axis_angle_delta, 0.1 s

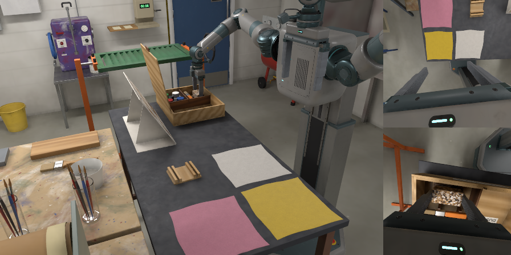R 261 -657 49, 0 0 -100, 11 99 0, 89. L 369 272 441, 0 0 -100, 0 -100 0, 128. Base. Camera 1091 976 791, -38 -80 -47, -89 45 -4

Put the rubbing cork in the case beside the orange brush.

right position: 0.0 0.1 0.1; gripper: 7.9
left position: 0.0 0.0 0.0; rotation: -0.98 0.19 0.03 0.1
base: 0.0 0.0 0.0
